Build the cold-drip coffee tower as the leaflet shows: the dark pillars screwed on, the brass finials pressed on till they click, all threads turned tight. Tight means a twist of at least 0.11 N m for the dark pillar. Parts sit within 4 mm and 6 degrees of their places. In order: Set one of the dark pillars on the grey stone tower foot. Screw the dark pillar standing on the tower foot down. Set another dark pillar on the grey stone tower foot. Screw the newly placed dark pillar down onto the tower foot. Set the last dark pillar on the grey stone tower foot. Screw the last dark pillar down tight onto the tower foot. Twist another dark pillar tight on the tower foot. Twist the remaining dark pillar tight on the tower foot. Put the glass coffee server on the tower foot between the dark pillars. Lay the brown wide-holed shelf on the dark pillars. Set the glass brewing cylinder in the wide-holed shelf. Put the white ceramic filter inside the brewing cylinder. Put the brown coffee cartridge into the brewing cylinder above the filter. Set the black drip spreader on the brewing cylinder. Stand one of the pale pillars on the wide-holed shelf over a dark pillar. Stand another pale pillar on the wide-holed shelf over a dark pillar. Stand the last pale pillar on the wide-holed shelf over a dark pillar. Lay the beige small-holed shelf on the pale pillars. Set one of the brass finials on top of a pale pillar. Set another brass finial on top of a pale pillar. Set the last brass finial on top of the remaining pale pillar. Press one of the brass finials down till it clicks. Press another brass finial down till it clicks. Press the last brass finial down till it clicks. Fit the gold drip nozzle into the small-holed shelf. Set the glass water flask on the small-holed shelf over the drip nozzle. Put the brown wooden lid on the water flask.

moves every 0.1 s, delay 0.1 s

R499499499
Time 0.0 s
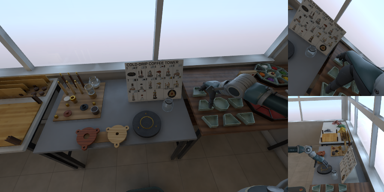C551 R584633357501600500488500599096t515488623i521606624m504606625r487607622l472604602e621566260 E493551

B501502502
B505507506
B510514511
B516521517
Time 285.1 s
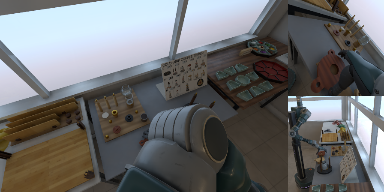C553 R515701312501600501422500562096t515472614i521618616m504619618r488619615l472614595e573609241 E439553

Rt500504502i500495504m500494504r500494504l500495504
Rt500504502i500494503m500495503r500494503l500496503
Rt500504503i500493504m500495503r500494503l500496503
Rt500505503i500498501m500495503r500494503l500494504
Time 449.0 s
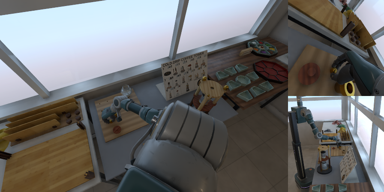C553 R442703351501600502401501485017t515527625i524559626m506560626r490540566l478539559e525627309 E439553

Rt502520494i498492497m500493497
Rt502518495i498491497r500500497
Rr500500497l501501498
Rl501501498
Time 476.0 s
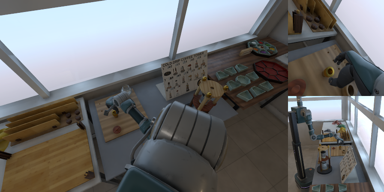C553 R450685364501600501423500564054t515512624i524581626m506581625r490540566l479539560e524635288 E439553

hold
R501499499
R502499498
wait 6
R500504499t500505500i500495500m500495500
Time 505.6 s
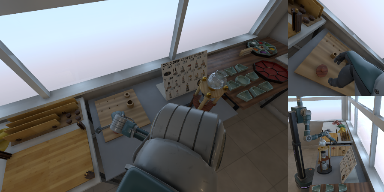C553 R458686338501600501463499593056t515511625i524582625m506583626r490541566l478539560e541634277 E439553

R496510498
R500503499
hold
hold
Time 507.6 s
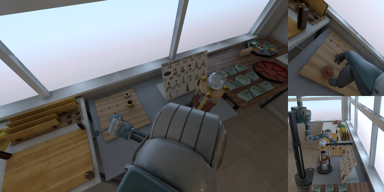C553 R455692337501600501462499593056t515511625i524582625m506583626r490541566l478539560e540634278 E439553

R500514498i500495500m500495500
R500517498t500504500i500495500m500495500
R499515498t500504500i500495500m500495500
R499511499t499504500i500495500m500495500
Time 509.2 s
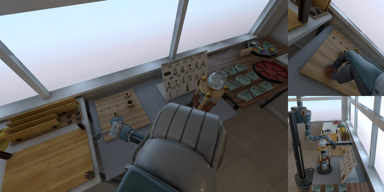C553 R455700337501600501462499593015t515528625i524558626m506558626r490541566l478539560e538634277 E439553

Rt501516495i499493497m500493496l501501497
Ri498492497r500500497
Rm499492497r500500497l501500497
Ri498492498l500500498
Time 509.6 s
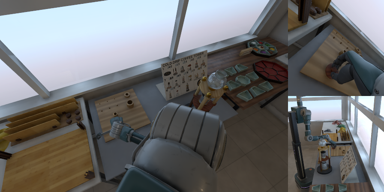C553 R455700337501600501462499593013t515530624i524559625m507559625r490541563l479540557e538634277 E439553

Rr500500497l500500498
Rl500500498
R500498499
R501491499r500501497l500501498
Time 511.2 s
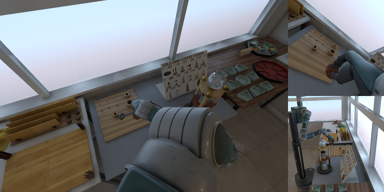C553 R495659345500600501468499595013t515530624i524559626m506558625r490542556l478541551e576613279 E439553

R542464509500502499500
R542463509500503499500e524473487
R542463509e512487476
R542464508500502500500e502500471
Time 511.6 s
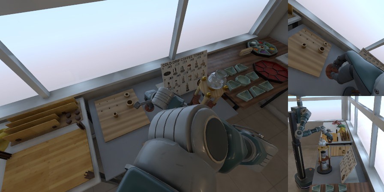C553 R510646348501600501471499596013t515530624i524559626m506558625r490542556l478541551e585603276 E439553

R542464508500502500500e495508474
R542464509500503499500e490512482
R542464509e491510491
R542465509500502500500e494508499
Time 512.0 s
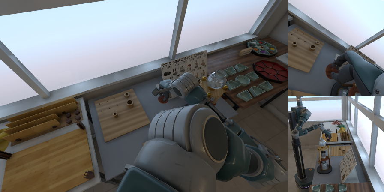C553 R528630352501600501474500596013t515530624i524559626m506558625r490542556l478541551e583605265 E439553

R543465509500502500500e502499504
R543464510500502499500e504496510
R543464510500502499500e504496514
R543466509500503500500e507492514
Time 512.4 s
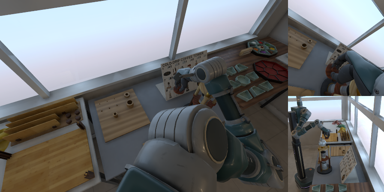C553 R547615356501600501476500597013t515530624i524559626m506558625r490542556l478541551e583606266 E439553

R543466509
R545466509500502499500
R545468510500502499500e506490521
R546470510500502499500e504492523
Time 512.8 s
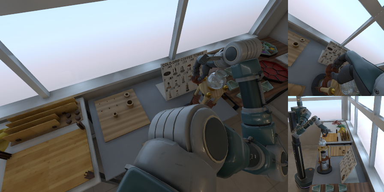C553 R566601360501600500479500598013t515530624i524559626m506558625r490542556l478541551e587600271 E439553

R545474510
R546482510500502499500
R543492508
R529505505
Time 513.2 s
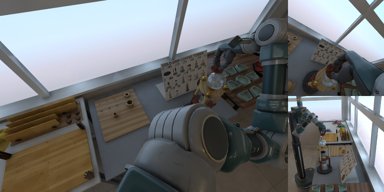C553 R588590365501600500482500598013t515530624i524559626m506558625r490542556l478541551e591593278 E439553

R512514502
R501512501
hold
hold
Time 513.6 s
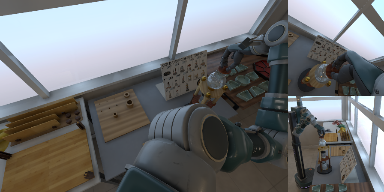C553 R594594366501600500482500598013t515530624i524559626m506558625r490542556l478541551e590594277 E439553

Rt500514496i498491496m500493497r499501499l500501499
hold
R498499499
R497499499
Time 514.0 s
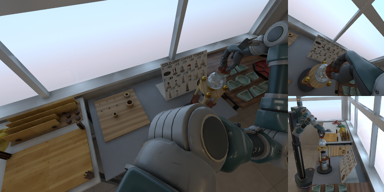C553 R594594366501600500482500598013t515530624i524558625m506558625r490543556l478542551e590595277 E439553

R496499499
hold
hold
hold
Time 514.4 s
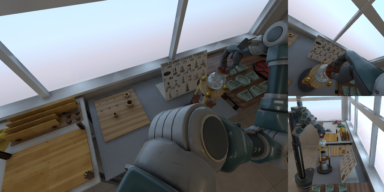C553 R594594366501600500483500598013t515530624i523558625m506558625r489543555l478542551e590595277 E439553

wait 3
R498500500
R498501500
R497503500
R497504499
R497504499
R498504500
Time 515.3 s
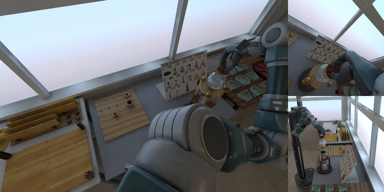C553 R593595366501600500483500598013t515530624i523558625m506558625r489543555l478542551e590595277 E439553

R498504500
R498504500
R498504499
R499503499
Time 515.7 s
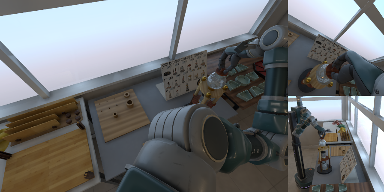C553 R593597366501600500482500598013t515530624i523558625m506558625r489543555l478542551e589596276 E439553

R500503500
R499504500
R498504500
R498499500
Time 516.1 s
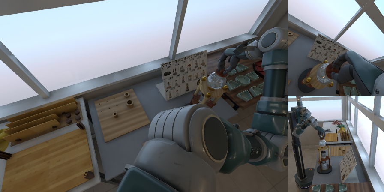C553 R593599366501600500482500598013t515530624i523558625m506558625r489543555l478542551e589597276 E439553

R499499500t502514496i499493498
hold
hold
hold
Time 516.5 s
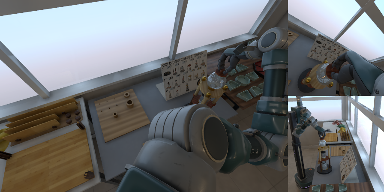C553 R593599366501600500482500598013t515530624i524558625m506558625r489543555l478542551e589597276 E439553

hold
Rt501512497i499494498m500495498
Rt500504499i499498499m500498499
Rt500499500i500501500m500501500
Rt500499500m500501500
Rt500498500i500502500m500502500
Rt500498500i500502500m500502500
Rt500495500i500507500m500506500r500500501l500499501
Rt500491500i500512500m500512500r500499504l501498503
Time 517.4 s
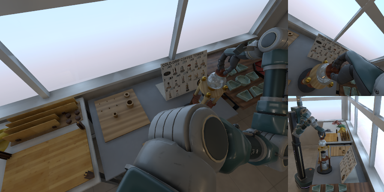C553 R593599366501600500482500598018t515527624i524560625m506561625r489543555l478542551e589597276 E439553

Rt500487500i500516500m500517500r501497505l501498505
Rt500488500i500515500m500515500r500498506l501498506
Rt500493500r500499503
Rr500500502l501499504
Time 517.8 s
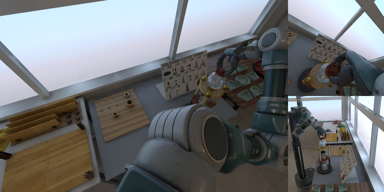C553 R593599366502600500482500598046t515515625i524576625m506577625r490540561l478540555e589597276 E439553

Rr500500502l500500502
hold
R498498499r500500502l500500501
R498492499r500500502
R498484499r500500502
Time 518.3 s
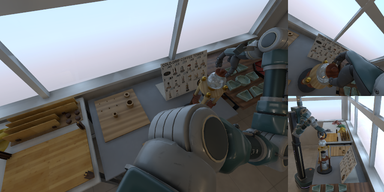C553 R593598366501600500483500598053t515512625i524581625m506581625r490540564l478539559e589597276 E439553

R495474495
R489467489
R478472479
R469484469
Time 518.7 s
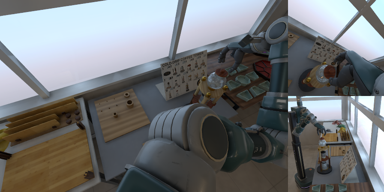C553 R591587363502600500483500598053t515512625i524581625m506581625r490540566l478539559e591592277 E439553

R466494465
R467498467
R474500474
R482500482
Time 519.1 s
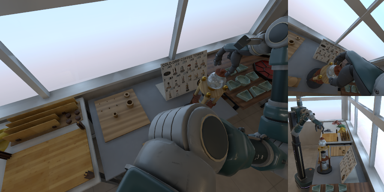C553 R579585351502600501483500598053t515512625i524581625m506581625r490540566l478539559e590595271 E439553

R490500491
R495500497
hold
hold
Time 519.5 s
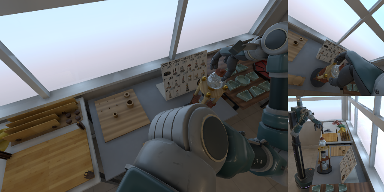C553 R575585346502600500483500599053t515512625i524581625m506581625r490540566l478539559e589597268 E439553

hold
hold
hold
hold
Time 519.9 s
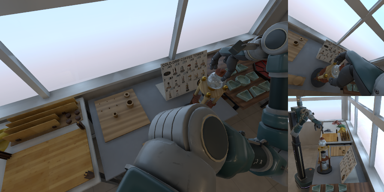C553 R575585346501600500483500598053t515512625i524581625m506581625r490540566l478539559e589597268 E439553

hold
hold
hold
hold
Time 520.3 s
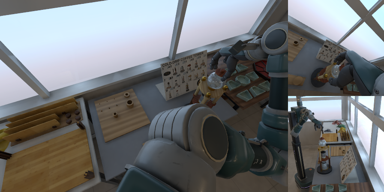C553 R575585346501600500483500598053t515512625i524581625m506581625r490540566l478539559e589597268 E439553

done
